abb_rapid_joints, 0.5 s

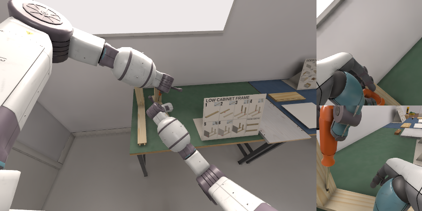R joints 34 6 -39 90 -25 -88 115, 742 -17 852, 50 21 -84, 38 -93 -1, 56, tips 21 6 154, 21 110 155, 8 54 93. L joints 112 18 -128 98 -145 64 -77, 787 1 1025, 30 17 -94, -95 6 -29, 14, tips 21 -40 153, 34 -74 154, 8 -76 153. Torso joints 557. Base. Head 2 46. Camera 123 2 1538, 70 3 -72, 4 -100 0
T_ROB_R: MoveAbsJ [33.6,5.8,-39.2,90.4,-24.9,-87.8,114.6], vmax, fine, tool0;
T_ROB_R: g_MoveTo 55.6;
T_ROB_R: Set_thumb [21.1,5.9,153.6];
T_ROB_R: Set_index [21.3,109.8,154.8];
T_ROB_R: Set_middle [8.3,54.2,92.5];
T_ROB_L: MoveAbsJ [112.4,17.7,-128.0,98.0,-144.9,64.0,-77.0], vmax, fine, tool0;
T_ROB_L: g_MoveTo 14.4;
T_ROB_L: Set_thumb [21.1,-40.0,152.8];
T_ROB_L: Set_index [33.8,-74.0,154.1];
T_ROB_L: Set_middle [8.4,-75.7,153.5];
Set_torso [556.7];
Set_base [0.0,0.0,0.0];
Set_head [2.1,45.9];

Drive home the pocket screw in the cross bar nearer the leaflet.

T_ROB_R: MoveAbsJ [33.8,5.7,-39.1,90.1,-24.9,-87.7,114.5], vmax, fine, tool0;
T_ROB_R: Set_thumb [21.2,6.5,153.5];
T_ROB_R: Set_index [21.3,110.0,154.8];
T_ROB_R: Set_middle [8.8,53.6,92.1];
T_ROB_L: MoveAbsJ [112.2,17.7,-128.0,97.7,-144.5,63.6,-77.3], vmax, fine, tool0;
T_ROB_L: g_MoveTo 0.0;
T_ROB_L: Set_thumb [24.0,-68.0,142.8];
T_ROB_L: Set_index [31.3,-61.6,149.9];
T_ROB_L: Set_middle [8.1,-62.3,147.7];
Set_base [0.1,0.1,0.0];
